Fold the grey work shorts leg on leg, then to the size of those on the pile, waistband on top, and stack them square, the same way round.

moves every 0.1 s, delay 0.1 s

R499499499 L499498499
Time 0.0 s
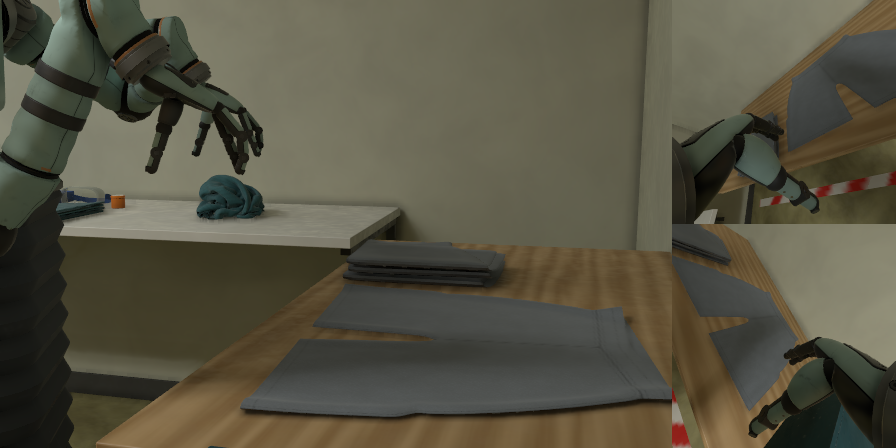C508 R458514472500600500599500512081t513490603i518589604m503590605e396531466 L455515569500600500401500488081t513510603i518411604m503410605e401491632

B502501496
B506503485
B511506472
R501499501 L501500501 B516509459
B520511447
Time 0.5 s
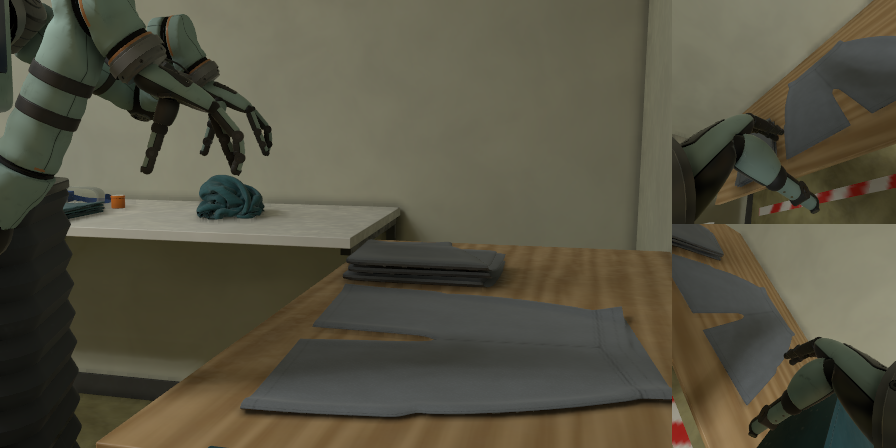C508 R458514467500600500600500506081t513490603i518589604m503590605e396531466 L460514565500600500400500494081t513510603i518411604m503410605e409491631

B524513437
B527514432
B528515429
B528514429
B527513432
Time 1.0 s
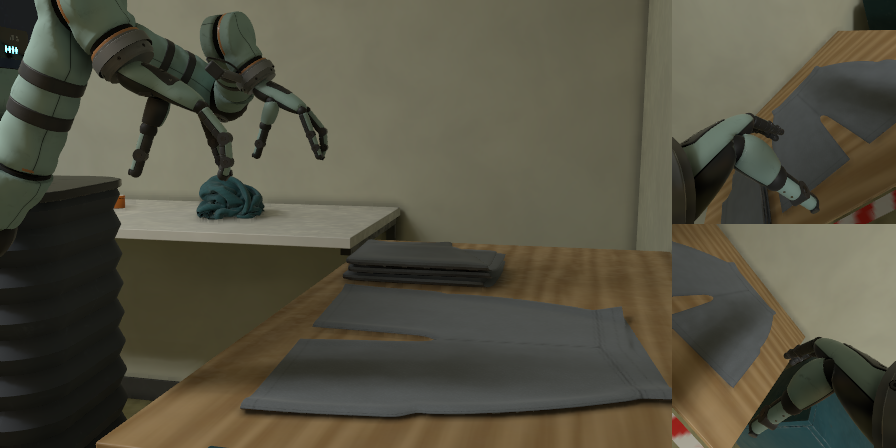C508 R457514453500600500598500481081t513490603i518589604m503590605e395531467 L484515547500600500402500519081t513510603i518411604m503410605e447491624

B524513439
B520511448
R497498500 B516509459
B511506472
B505503486
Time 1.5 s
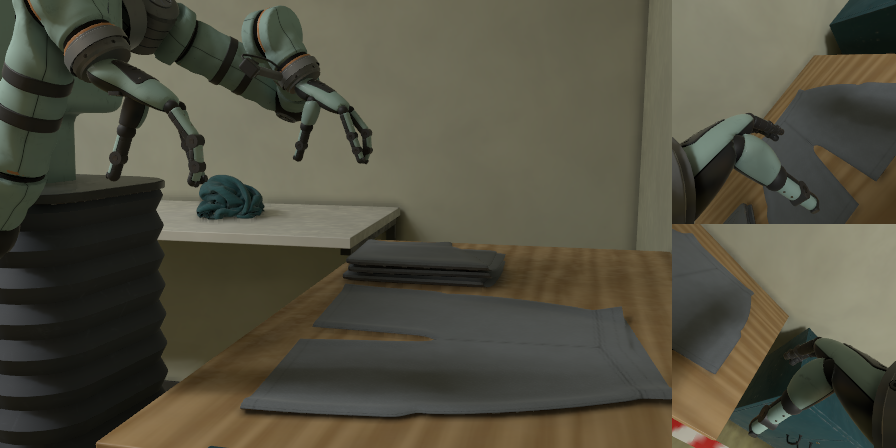C508 R453514441500600500592500461081t513490603i518589604m503590605e395531468 L498515528500600500408500539081t513510603i518411604m503410605e482491608

hold
B500500499
B501500498
B502501496
B502502494
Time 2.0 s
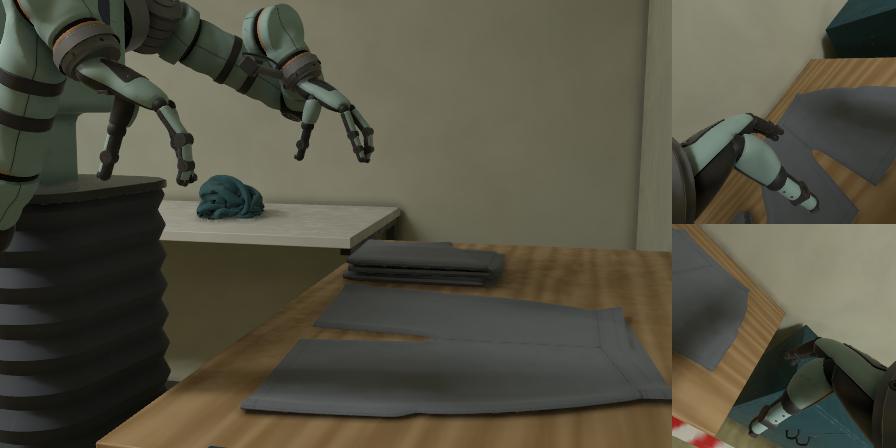C508 R451514440500600500591500460081t513490603i518589604m503590605e395531467 L498514526500600500408500540081t513510603i518411604m503410605e484491607

B503502493
B504502491
B504502490
B504502489
B504503487
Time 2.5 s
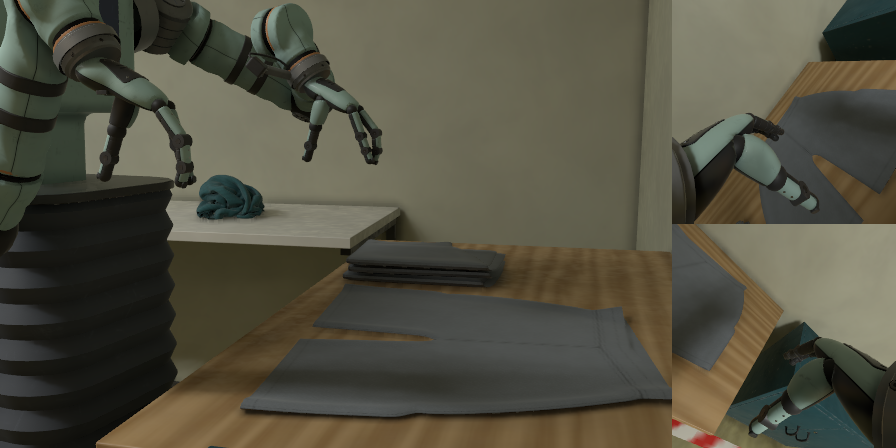C508 R451514438500600500590500457081t513490603i518589604m503590605e395531467 L501515523500600500410500543081t513510603i518411604m503410605e488491605

B505503486
B506503486
L500499500 B506503485
B506504484
B506504484
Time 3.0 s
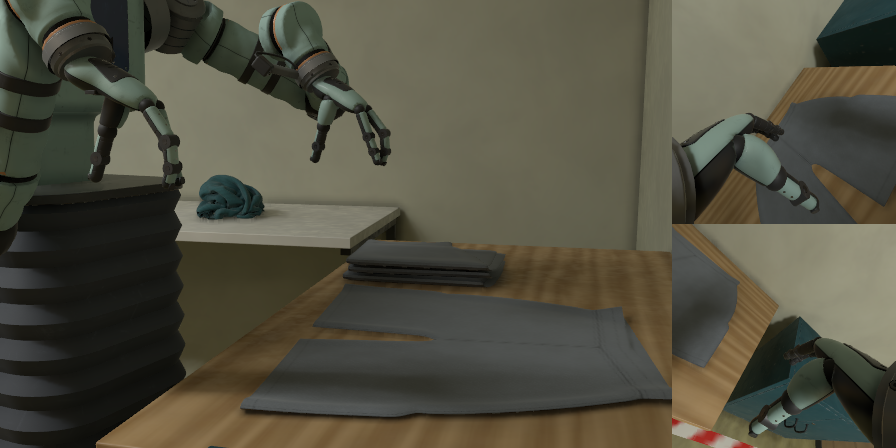C508 R449514435500600500588500452081t513490603i518589604m503590605e395531467 L504515517500600500412500548081t513510603i518411604m503410605e495491599

B506504483
B507504483
B507504483
B507504483
B507503483
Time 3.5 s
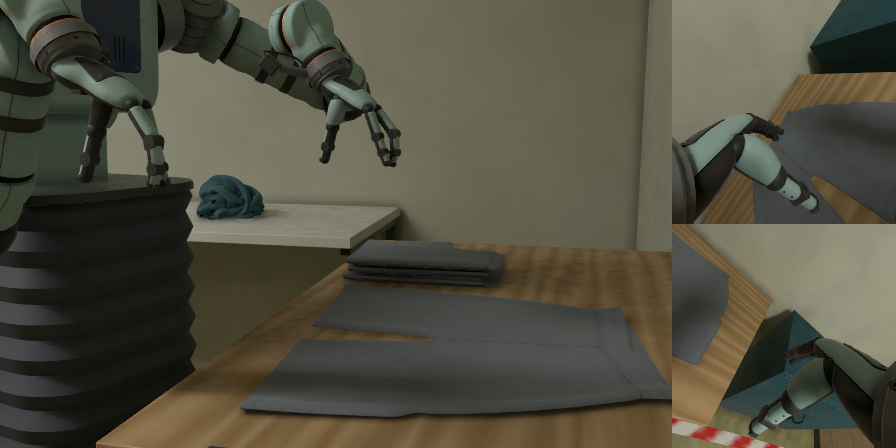C508 R447514432500600500584500446081t513490603i518589604m503590605e395531468 L507515510500600500416500554081t513510603i518411604m503410605e504491593

B506503483
B506504483
B506504484
B506503484
B506503485
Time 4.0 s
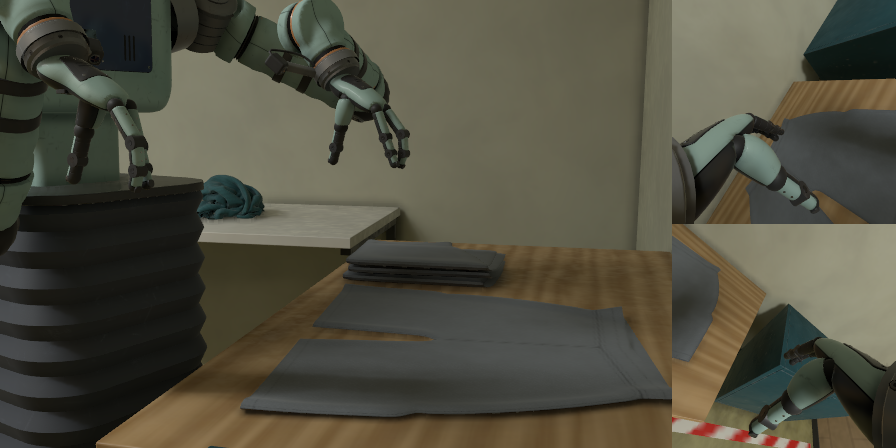C508 R445514429500600500581500441081t513490603i518589604m503590605e395531468 L509515503500600500419500559081t513510603i518411604m503410605e512491586

B505503486
B505503487
B505503488
B504503490
B503502491
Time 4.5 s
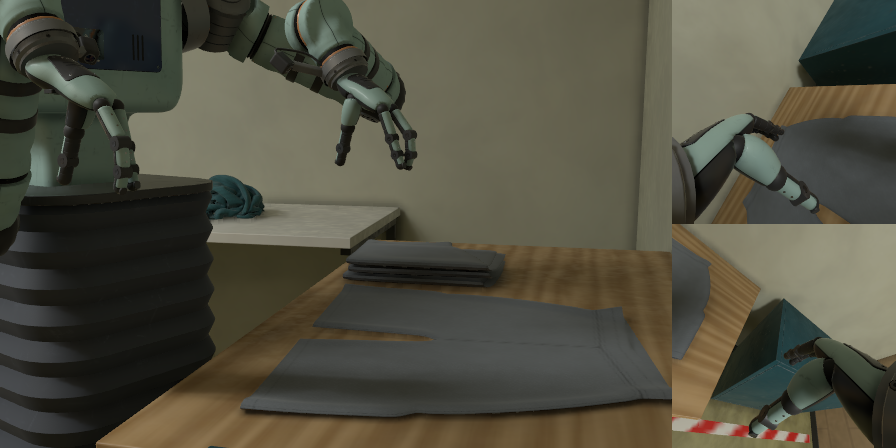C508 R443514427500600500577500437081t513490603i518589604m503590605e395531468 L511515497500600500423500563081t513510603i518411604m503410605e518491580

B503501492
B503501493
B502501495
B501501496
hold
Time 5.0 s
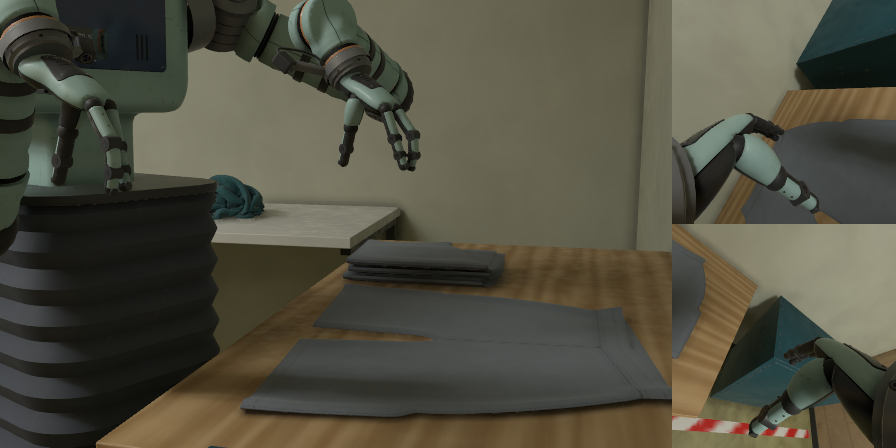C508 R441514425500600500576500435081t513490603i518589604m503590605e395531468 L511515494500600500424500565081t513510603i518411604m503410605e521491576

hold
hold
hold
hold
hold
hold
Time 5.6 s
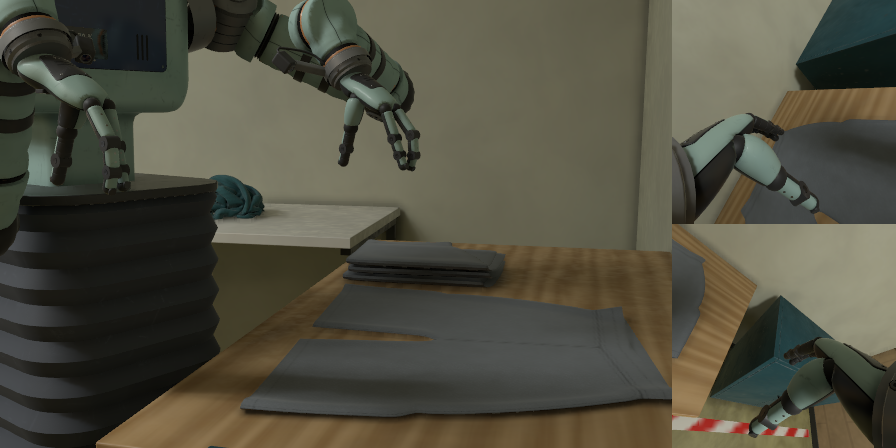C508 R441514426500600500576500434081t513490603i518589604m503590605e395531468 L511515494500600500424500565081t513510603i518411604m503410605e521491576

hold
hold
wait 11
R501500502500497500500t500503501i500497501m500497500 L501500499500501500500t500497501i500503501m500503500
R503502503500494500500t500509501i500491501m500491500e487501489 L503501498500503500500t500492501i500509501m500509500
R504505504500491500500t500512501i500489501m500488500e477502480 L504503498500504500500t500488501i500511501m500512500
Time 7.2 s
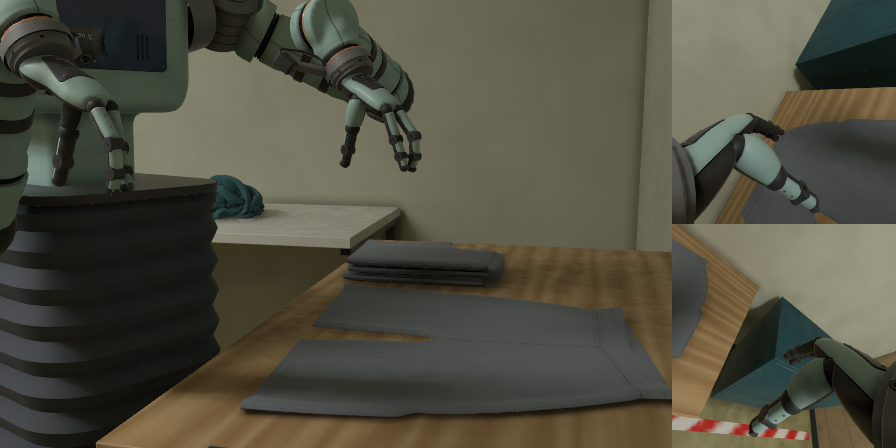C508 R442515426500600500578500437081t513491604i518587605m503588605e395531468 L512515494500600500425500566081t513509604i518413605m503412605e521491576

R506506506500489499500t500512500i500488500m500488500e474501478 L506504497500505500500t500488500i500512500m500512500
R507508507500487499500t500511500i500490500m500488500e475499478 L508505495500506500500t500489500i500510500m500512500
R508508507500485500500t500502500i500499500m500499500e477497479 L509505495500507500500t500499500i500499500m500501500
R509509508501484500500t501516499i500490499m500494499e480495482 L509506495499507500500t500489500i500507500m500504500
R510509509501484499500t500504500i500497500m500496500e487497490 L509506496499507500500t500497500i500501500
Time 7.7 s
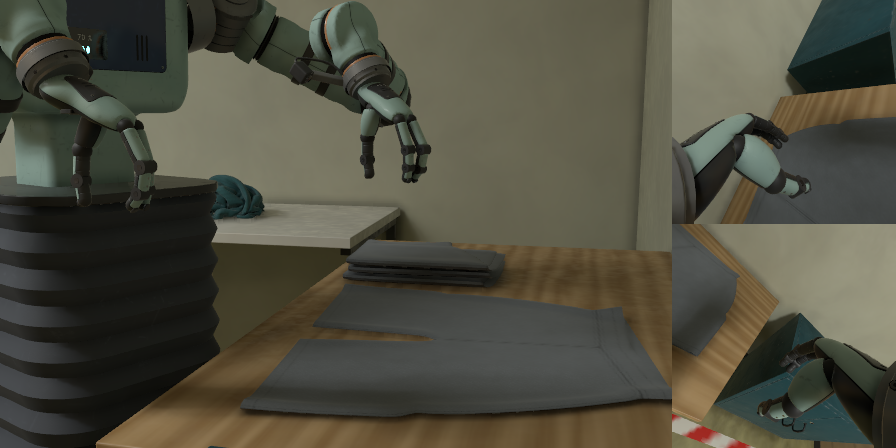C508 R446520429499600499590500457055t513506605i518573606m503574605e382531457 L517518491499600501433499574056t513495605i518426606m503426605e520493578

R509508509500484499500i500497500m500495500 L510506496500507499500t500497500i500503500m500505500
R509508508500484499500 L510506496500507499500t500496500i500503500m500502500
R509508508501485499500 L509506495500507500500t501481497i500512499m500506499
R509509508501485500500 L509506495499507500500t500500499i500502500m500501500
R509509508500484500500 L509506495499507500500t500505500i500498500
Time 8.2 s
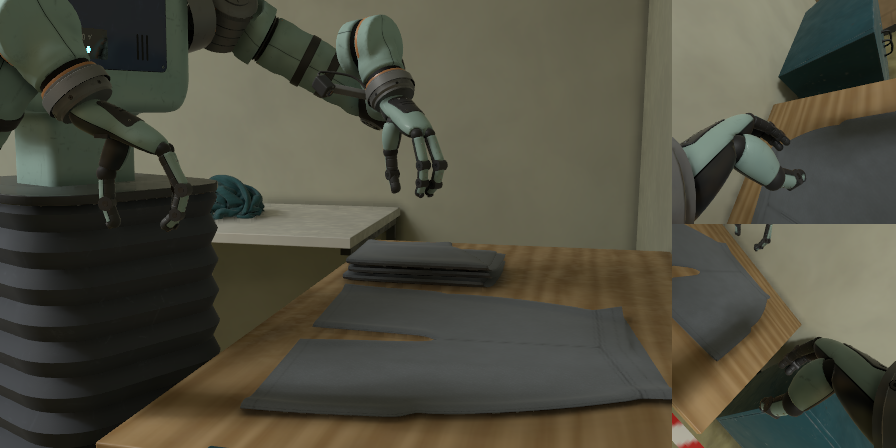C508 R452525434500600500599500486045t513510605i518569606m503568605e378530454 L522523488500600501444499583033t513480604i518436605m504433605e519494579

R509509508500484499500e505500502 L510506496500507500500
R509508508500485499500e506500502 L509506496500507500500
R510508508500485500500e506499500 L509506495499507499500
R509508508500485500500e507498498 L509506495499507499500
R509509508500485500500e507499498 L510505495500507500500
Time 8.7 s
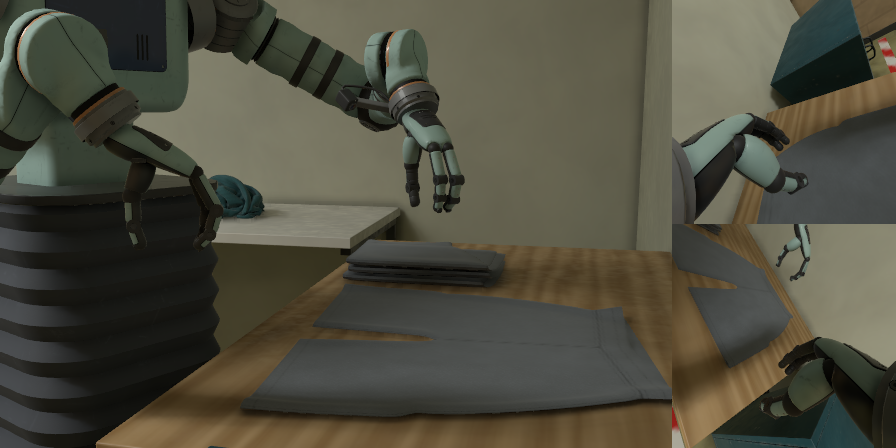C508 R458531438500600500599500516045t513510605i518569606m503568605e381529454 L528527485500600500456500590044t513489604i518432606m503432605e519495579

R509509508500485500500e508499498 L509505495500507500500
R509508508500484499500e508498498 L509506495500507500500
R509508508500484499500e509497498 L509506495500507500500
R509509508500485500500e510497498 L509506496500507499500
R509509508500485500500e511497498 L509506496500507499500
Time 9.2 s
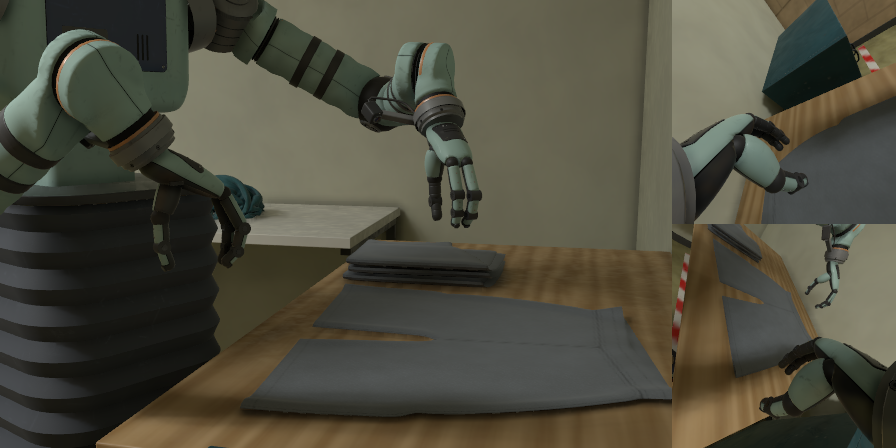C508 R464536442500600500590500545045t513510605i518569606m503568605e385528452 L534531482500600501469499595045t513489604i518432606m503432605e519495577

R509508508500485500500 L510505495499507500500
R509508508500485500500e509494491 L510505495499507500500
R509508508500485500500e507492487 L509506495500507500500
R509508507500485499500e510493490 L509506495500507500500
R508509507500485499500e513495496 L509505495500506499500
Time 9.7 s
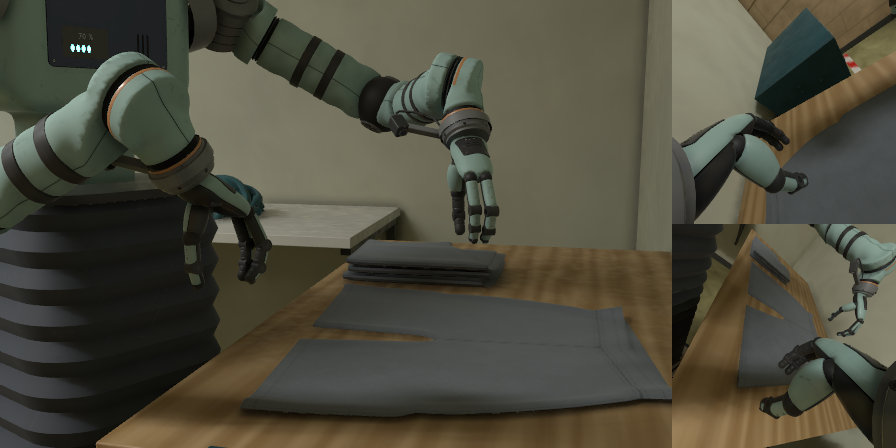C508 R470543447500600500571500571045t513510605i518569606m503568605e391525448 L540536479499600500484500599045t513489604i518432606m504432605e519495572

R509509508500485500500e515495499 L509505495499506499500
R509508509500484500500 L509505496499507500500
R509508508500484500500e515492494 L509506496500507500500
R509508508500485500500e514490491 L509506495500507499500
R509508508500485499500e515490494 L509506494500507499500
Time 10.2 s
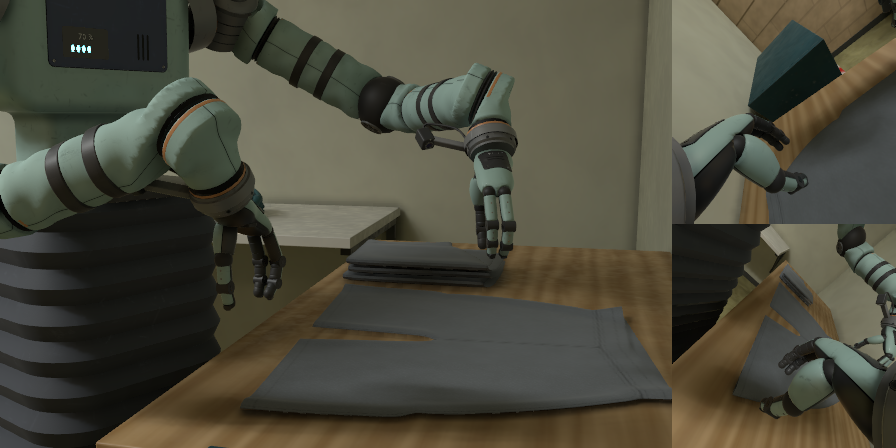C508 R475548451500600500549500587045t513510605i518569606m503568605e398522446 L545539476500600500496500600045t513489604i518432606m503432605e519496568

R509508507500485499500e516489495 L509505494500507500500
R508508507500486500500e516489494 L508504496500506500500
R507506507500488500500e515491496 L507504497500505499500
R505504505500491500500e512493498 L505503497500504499500
R503502504500493499500e509493498 L503501498500503500500
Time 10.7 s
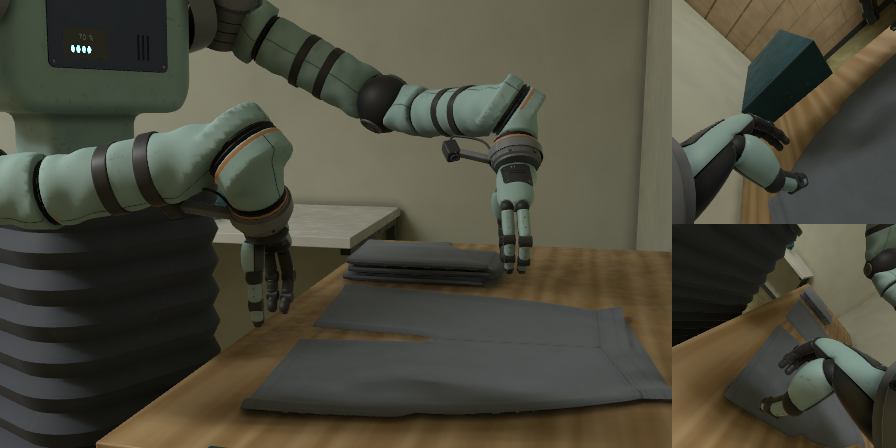C508 R480553454500600500524500597045t513510605i518569606m503568605e406517443 L551543474500600500508500600045t513489604i518432606m503432605e518495560

L501499499500502500500
L499498500
R498499500500500500500
hold
hold
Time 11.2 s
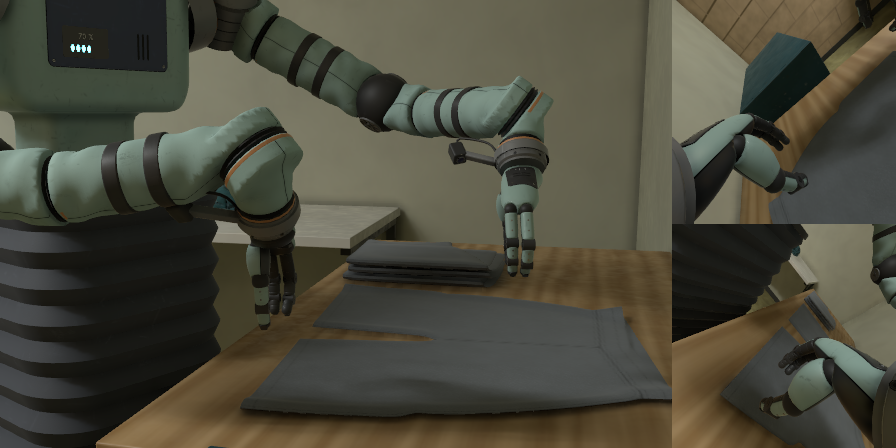C508 R481554455500600500520500598045t513510605i518569606m503568605e408515443 L552544473500600500510500600045t513489604i518432606m503432605e518495558

hold
R499498500 L498498500
R498497501 L498497500
L498497501
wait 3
L499498500
R499498500
Re502502498 Le502501500
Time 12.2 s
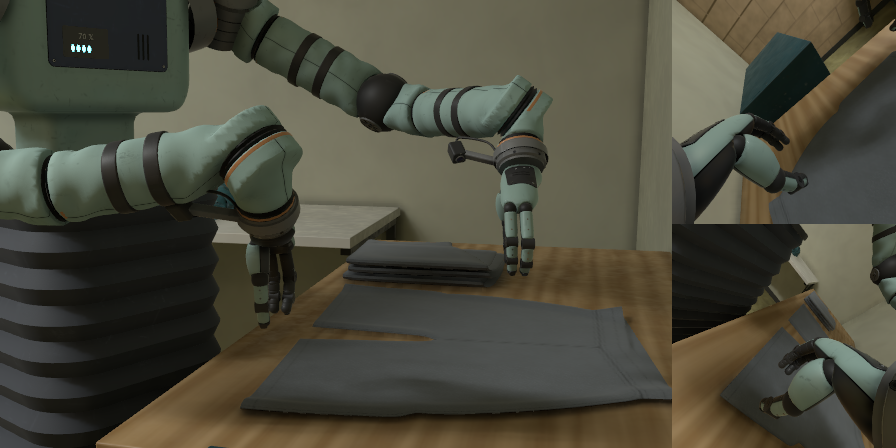C508 R481553455500600500520500598045t513510605i518569606m503568605e408515442 L551543473500600500510500600045t513489604i518432606m503432605e518495558

hold
Re502505497 L499497500e503505500
R499497500e502506496 L499496500e503505500
Re502508495 Le503507501
Re502507494 Le504506501
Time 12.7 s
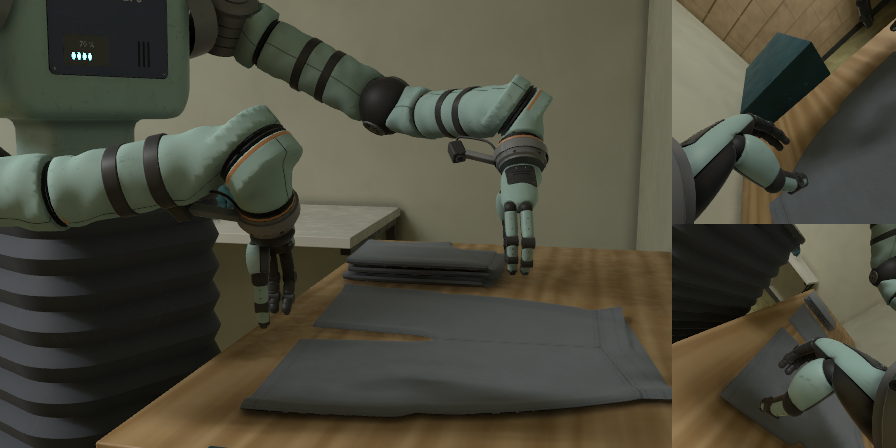C508 R481553455500600500520500598045t513510605i518569606m503568605e408518441 L551543473500600500510500600045t513489604i518432606m503432605e520497559

Re502508494 Le504507501
Re503509493 Le505509501
Re503510492 Le505509501
R499498500e503511491 Le506510501
Re504511490 L499496500e507510501
